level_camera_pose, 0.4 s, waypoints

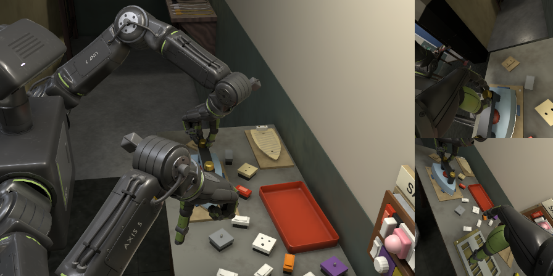R 9 570 591, 0 100 0, 72 0 70, 96, tips 15 -12 123, 23 106 124, 6 106 125, -10 40 66, -21 39 60. L 5 656 985, 0 100 0, 71 0 -70, 16, tips 15 -30 124, 23 -61 126, 7 -61 125, -10 -43 56, -22 -42 51. Base. Camera 782, 1 55 84, 100 -3 0
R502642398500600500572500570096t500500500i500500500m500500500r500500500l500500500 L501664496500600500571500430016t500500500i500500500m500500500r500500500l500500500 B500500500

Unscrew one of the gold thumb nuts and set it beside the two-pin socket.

L501662496499600500564500423002t500497499i500502499m500501499
